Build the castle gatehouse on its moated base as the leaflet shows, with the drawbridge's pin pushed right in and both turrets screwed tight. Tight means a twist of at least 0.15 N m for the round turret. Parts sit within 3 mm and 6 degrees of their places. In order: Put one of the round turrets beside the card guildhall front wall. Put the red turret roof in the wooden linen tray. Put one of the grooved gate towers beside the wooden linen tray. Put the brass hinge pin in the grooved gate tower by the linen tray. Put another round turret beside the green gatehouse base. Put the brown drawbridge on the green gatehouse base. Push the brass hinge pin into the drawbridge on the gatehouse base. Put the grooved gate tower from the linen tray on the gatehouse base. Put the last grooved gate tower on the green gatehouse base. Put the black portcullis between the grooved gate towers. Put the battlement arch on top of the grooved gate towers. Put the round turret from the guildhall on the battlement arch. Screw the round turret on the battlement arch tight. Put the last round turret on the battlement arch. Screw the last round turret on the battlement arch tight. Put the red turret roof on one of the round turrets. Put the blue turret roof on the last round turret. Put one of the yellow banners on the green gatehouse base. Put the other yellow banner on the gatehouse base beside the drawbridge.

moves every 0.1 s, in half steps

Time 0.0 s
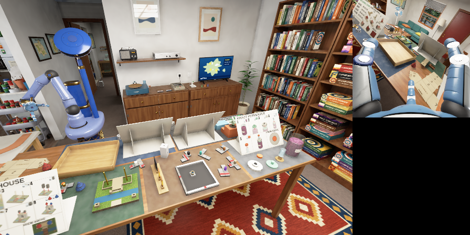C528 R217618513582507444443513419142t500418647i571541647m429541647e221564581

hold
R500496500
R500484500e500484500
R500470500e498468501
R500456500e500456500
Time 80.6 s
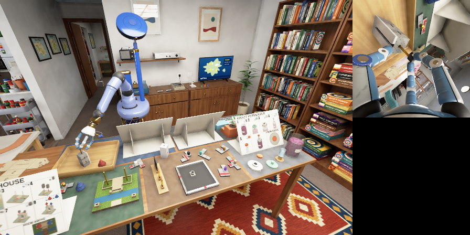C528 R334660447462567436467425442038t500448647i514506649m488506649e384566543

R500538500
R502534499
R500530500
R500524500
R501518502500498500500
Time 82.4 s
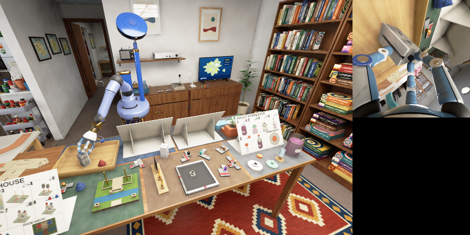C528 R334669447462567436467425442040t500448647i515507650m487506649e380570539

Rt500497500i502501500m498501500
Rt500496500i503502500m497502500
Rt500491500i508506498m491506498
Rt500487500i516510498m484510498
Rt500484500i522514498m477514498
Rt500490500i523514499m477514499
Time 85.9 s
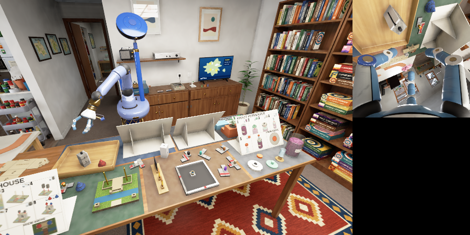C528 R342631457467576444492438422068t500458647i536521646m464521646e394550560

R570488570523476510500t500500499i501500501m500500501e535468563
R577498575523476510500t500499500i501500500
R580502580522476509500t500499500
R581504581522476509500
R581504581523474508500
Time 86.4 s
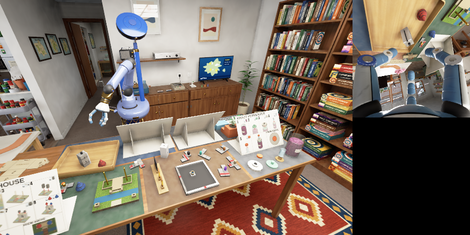C528 R362629477472583451515454413068t500458647i536521647m464521647e401542578

R582504579523474508500
R580504580522474506500
R581504581522474506500
R581504581522472506500e491482564
R583504580521472504500e485484559
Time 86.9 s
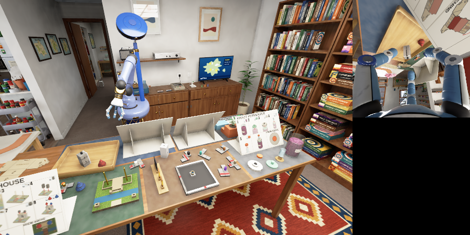C528 R383629499477589461539472413068t500458647i536521646m464521647e401536595

R582504579521472504500
R582504579521472504500
R582504579520470503500
R583502580518470501500
R581502581518470501500
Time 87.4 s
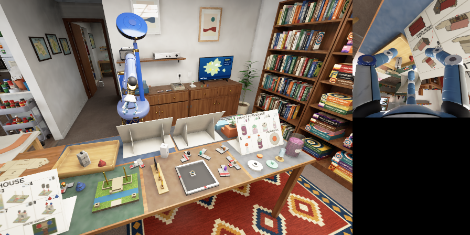C528 R404629520483594470562486423068t500458647i536521646m464521647e393532607

R580506580518470501500
R574516572518470501500
R564528562517470500500e510500507
R551548547519470498500
R537568535518468497500
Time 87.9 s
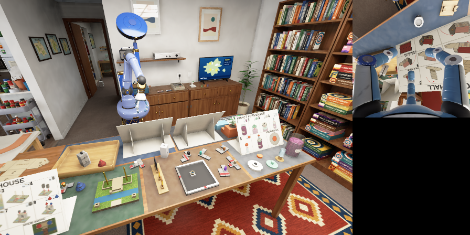C528 R422634538489597481581498441068t500458647i536521646m464521647e392532609

R520590517516468495500
R509606506516468495500
R503616500515468496500
R500618500514468495500
R497618500514468492500e548540421
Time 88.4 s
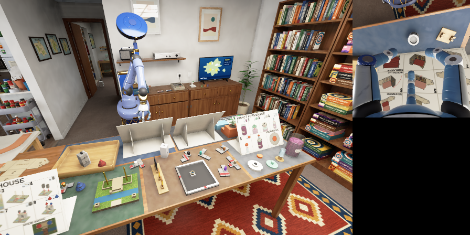C528 R424661540494599492594503466068t500458647i536521646m464521647e410540598

R499614498513470490500
R499596498510474493500
R497570500508480494500
R498538501
hold
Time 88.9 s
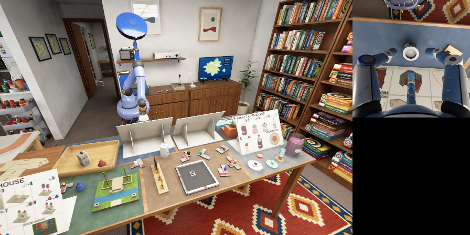C528 R424681540500600500599500485068t500458647i536521646m464521647e416549580

hold
hold
hold
hold
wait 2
R503520498500498500500t500501500i499500500m501499499
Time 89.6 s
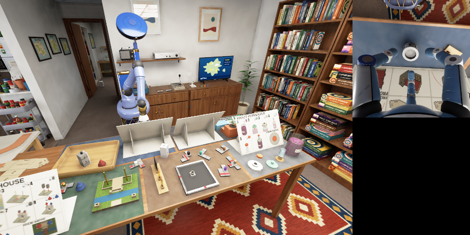C528 R424681540500600499599500485068t500458647i536521646m464521647e416549580

R505538496t500504499i495497499m506497498
R506544495t500502500i498499500m502499500
R503536498t500502500i498499500m503499500
R502526499t500506499i493496499m507496499
R500520500t500501500i499499500m501499500
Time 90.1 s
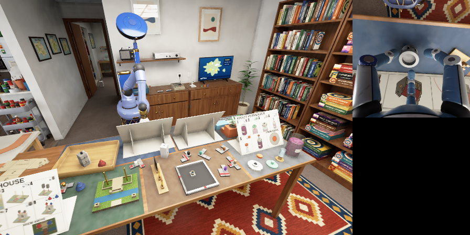C528 R425690540500600500599500486059t500462646i533519646m468519646e419554574

R500512500t500505499i493496499m506496499
Rt500498501i502501501m497502501
hold
hold
hold
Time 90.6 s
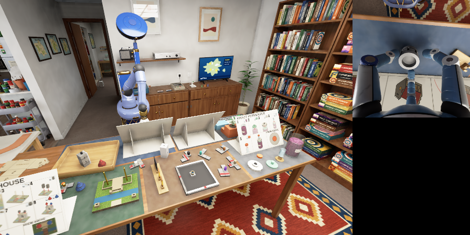C528 R425691540500600499599500486058t500462647i532518647m468519647e419555573

Ri501501500
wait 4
Rt500505500i496497500m504497500
hold
Rt500505500i496498500m504497500
Rt500505500i495498500m504498500
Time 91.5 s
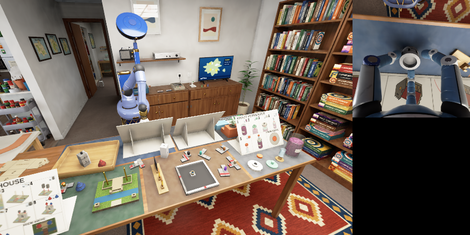C528 R425691540500600499599500486049t500467647i529516647m472516647e419555573

Rt500505500i495498500m504498500
Rt500505500i496498500m504498500
Rt500505500i496497500m504498500
Rt500501500i500499500m504498500
Rm502499500
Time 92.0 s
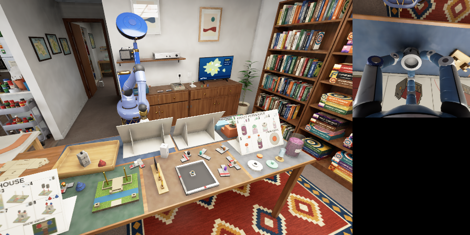C528 R425691540500600499599500486041t500472647i525515647m476514647e419555573

R500504500t500505498i494496498m505497498
Rt500510497i488493496m509494496
hold
hold
Ri490494496m509495496
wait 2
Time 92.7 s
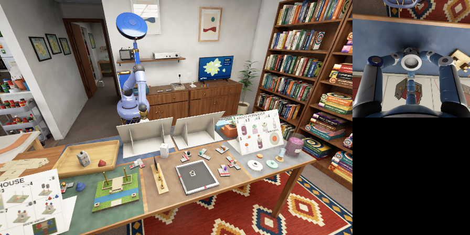C528 R425691540500600499599500486038t500473647i524514647m477513646e419555573

R500492500
R496476501
R479446506
R461422512e459442559
R458416514e452440566
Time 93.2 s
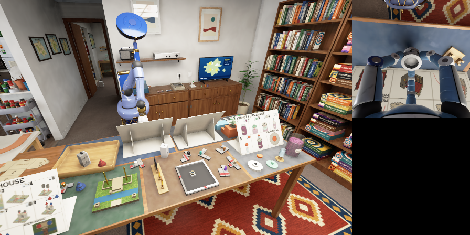C528 R421680540501600499599499486038t500473647i524514647m477513646e413547580

R462420513t500510496i488492495m511494496
R463416511t500511496i487491494m513493495
R461408512i486491494
R460404513t500511496
R460404513
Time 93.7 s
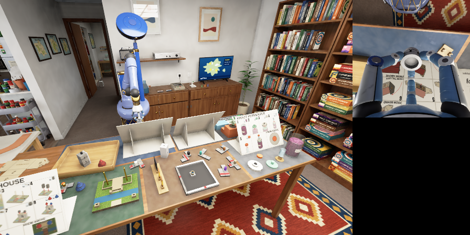C528 R412657544501600499599499486038t500474647i524514647m477513646e395534596

R458404511502502503500
R458406511
R459406509
R459404509
R457402510
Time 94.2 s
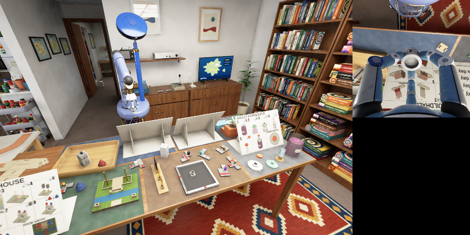C528 R401631547501600499599499486038t500474647i524514647m477513646e362530607

R460406510
R469422509e435516524
R476444505
R487472502
R496490501
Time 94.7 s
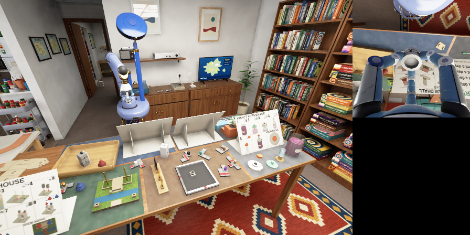C528 R394613549501600499599499486038t500474647i524514647m477513646e346533613

Rt500509497i488492495m511493496
Rt500508497i490494496m509495497
hold
hold
Ri490493496
hold
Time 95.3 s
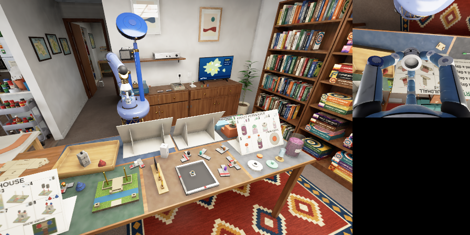C528 R394613549500600500599500486038t500473647i524514647m477514646e347533613

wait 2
B499502498
B497504496
B496507494
B495509492
B493511489
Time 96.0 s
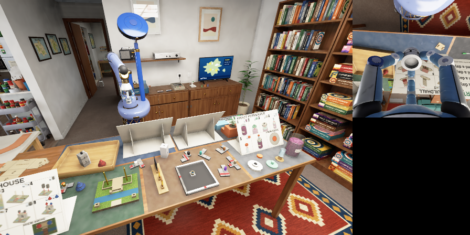C528 R394613551500600500599500484038t500473647i524514647m477514646e349533616

B491512487
B490515485
B490517483
B488519481
B487521479
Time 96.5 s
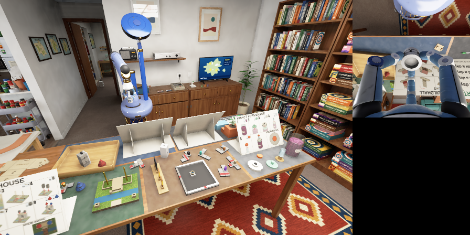C528 R396613556500600500598500478038t500473647i524514647m477514646e354533624

B485523478
B484525476
B483527474
B483529472
B482530470
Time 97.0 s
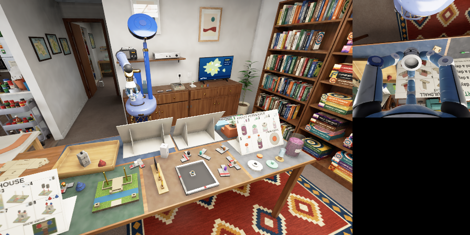C528 R400613566500600499595500470038t500473647i524514647m477514646e364533637

B481532468
B480533467
B480535466
B480537465
B478538463
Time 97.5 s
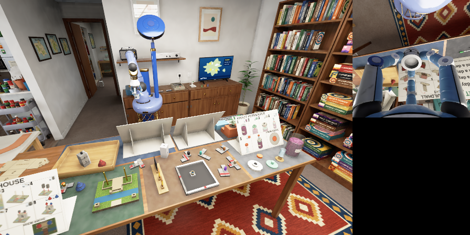C528 R406613578500600499591500458038t500473647i524514647m477514646e383532650

B476538462
B475539462
B474540461
B474541459
B474542459
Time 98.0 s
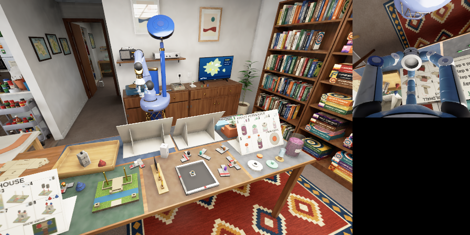C528 R415612592500600499584500446038t500473647i524514647m477514646e402532665

B474543458
B474543458
B474543458
B474544457
R501504494 B474544457
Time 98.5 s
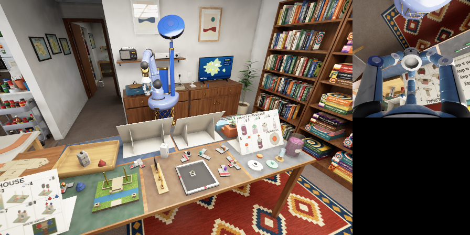C528 R427612604500600499575500434038t500473647i524514647m477514646e425532679

B473544457
B473544458
B474544458
B474544458
B475542458
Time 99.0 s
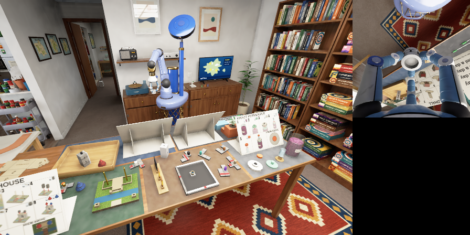C528 R441613614499600499564500423038t500473647i524514647m477514646e451532689

B476543457
B478543458
B477542460
B476540462
B475538463
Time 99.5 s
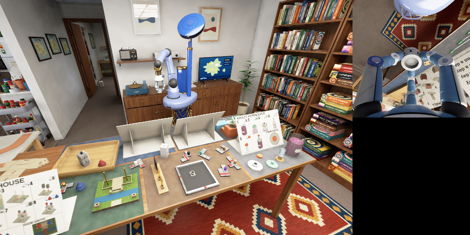C528 R455612622500600499552500415038t500473647i524514647m477514646e475533699

B476536464
B477535466
B478534466
B479533467
B481531469
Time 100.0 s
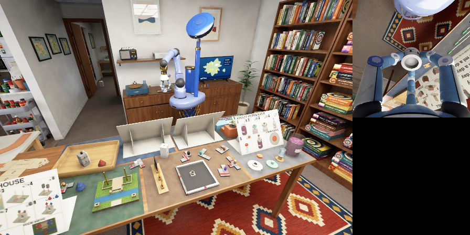C528 R469613627500600500541500409038t500473647i524514647m477514646e498533701

B482530471
B482528472
B483527474
B485525476
B486523477
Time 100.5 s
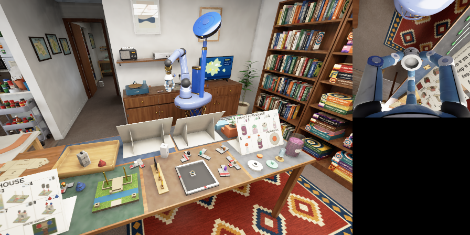C528 R479613630500600500531500405038t500473647i524514647m477514646e516533701

B487521479
B488519482
B489517484
B490515485
B492513487
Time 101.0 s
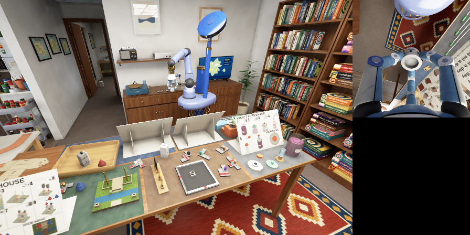C528 R487613631500600500525500403038t500473647i524514647m477514646e528533699

B494510490
B495508492
B496506494
B497504496
hold
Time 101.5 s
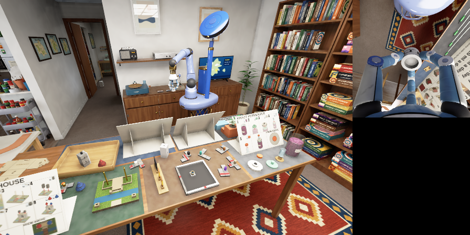C528 R490613632500600500522500403038t500473647i524514647m477514646e533533699

B497500497
B493499493
B487497488
B481496483
B475495478
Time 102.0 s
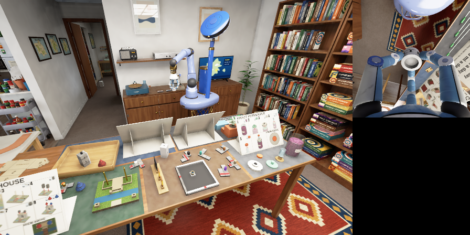C528 R491613638500600500519500402038t500473647i524514647m477514646e537533703

B469494473
B464493469
B459493464
B453492459
B448492454
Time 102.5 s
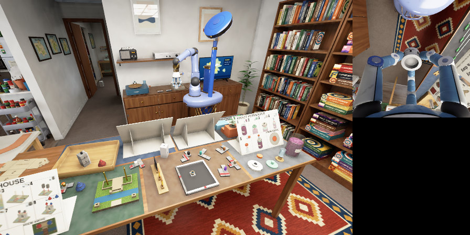C528 R499613660500600500507500400038t500473647i524514647m477514646e552533720

B445491451
B441491448
B437490445
B433490442
B431489439
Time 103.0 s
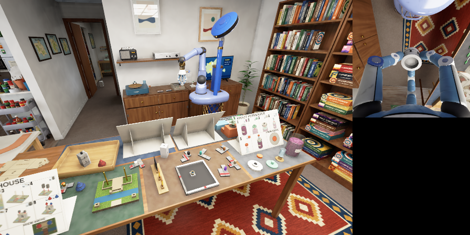C528 R517613694500600500488500401038t500473647i524514647m477514646e581533742

B429489437
B427490436
B424490435
B423489433
B424488432
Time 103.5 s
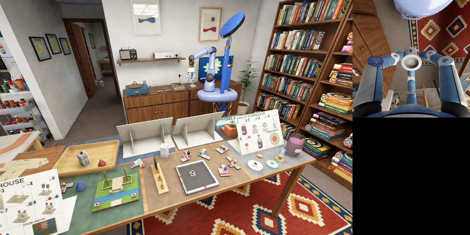C528 R548613730500600500465500406038t500473647i524514647m477513646e622533762

B425489433
B424489433
B424489434
B427488436
B429489437
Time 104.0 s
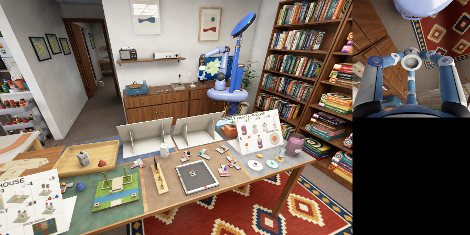C528 R587613757500600500444500417038t500473647i524514647m477514646e666533771

B431490439
B433490442
B437490445
B440490447
B443493451
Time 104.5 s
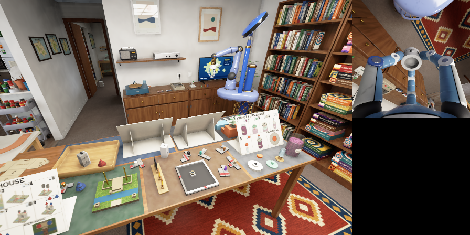C528 R625612771500600501428500431038t500473647i524514647m477513646e705533771

B449494456
B454492459
B460492464
B464493469
B470494473
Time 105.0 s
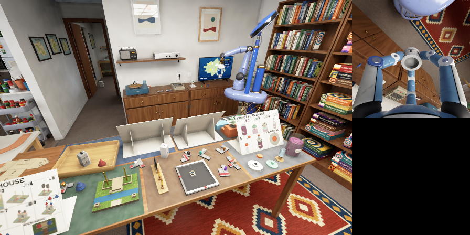C528 R653613778500600500419500442038t500473647i524514647m477514646e731533764

B476494478
B481496483
B487497489
B493499494
hold
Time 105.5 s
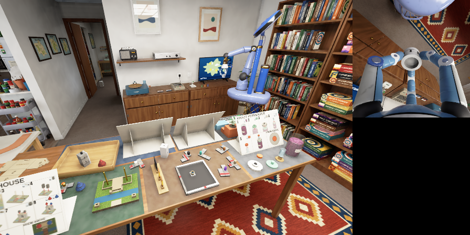C528 R664613780500600500416500446038t500473647i524514647m477514646e741533762

B498502499
Rt500507498i490492496m510495496 B495503498
B492505497
B489507496
B486510495
